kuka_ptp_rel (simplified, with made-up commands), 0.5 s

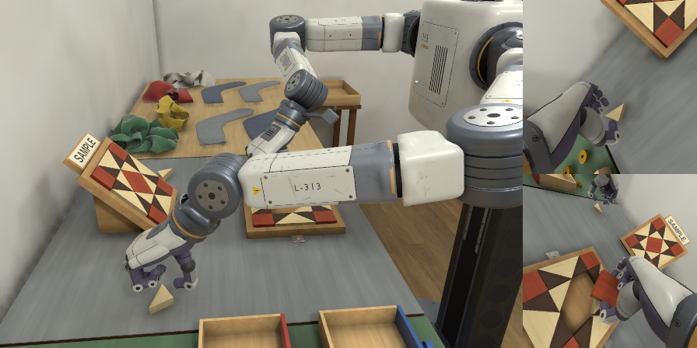R joints 88 15 -103 107 -132 65 -104, 496 81 51, 1 -1 -100, 88 47 0, 35, tips 15 12 114, 15 81 114, 6 44 65, -9 40 58, -21 40 53. L joints 80 53 -92 71 83 -42 6, 690 363 31, 0 0 -100, -97 25 0, 19, tips 17 -23 107, 17 -71 108, 6 -44 74, -10 -40 66, -21 -39 59. Torso joints 649. Camera 587 899 475, -8 -90 -43, -100 9 0

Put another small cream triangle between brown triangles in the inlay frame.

R: PTP_REL {A1 -1.76, A2 0.35, A3 -1.30, A4 2.67, A5 0.03, A6 -6.72, A7 -9.91}
R: GRIP(20.7)
R: SET_middle({middle_x 0.0, middle_y 0.5, middle_z -1.6})
R: SET_ring({ring_x -0.9, ring_y 0.6, ring_z -0.7})
R: SET_little({little_x -0.4, little_y 0.9, little_z -1.4})
L: PTP_REL {A1 -0.36, A2 -0.14, A3 -0.05, A4 -0.27, A5 0.00, A6 0.40, A7 -0.11}
L: GRIP(19.3)
SET_torso({t1 3.6})
